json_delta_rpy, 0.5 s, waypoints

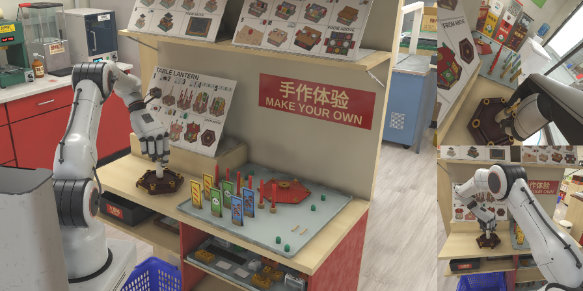R 656 -4 106, 3 -4 -100, -64 -77 1, 24, tips 21 36 177, 21 98 178, 9 62 100, -14 57 89, -31 56 81. Base. Camera -814 -572 831, 90 21 -39, 22 -97 0

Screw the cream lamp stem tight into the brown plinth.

{"arm": {"position": {"x": -0.2, "y": -1.9, "z": 0.7}, "rotation": {"roll": 0.2, "pitch": -0.1, "yaw": 35.9}, "thumb": {"thumb_x": -0.6, "thumb_y": -0.4, "thumb_z": 0.0}, "index": {"index_x": -0.2, "index_y": -1.4, "index_z": -0.1}, "middle": {"middle_x": 0.2, "middle_y": -0.4, "middle_z": 4.8}, "ring": {"ring_x": 0.0, "ring_y": 0.1, "ring_z": 5.2}, "little": {"little_x": 0.9, "little_y": -1.1, "little_z": 2.9}}, "base": {"forward": -0.1, "left": -0.1, "turn_left": 0.0}}
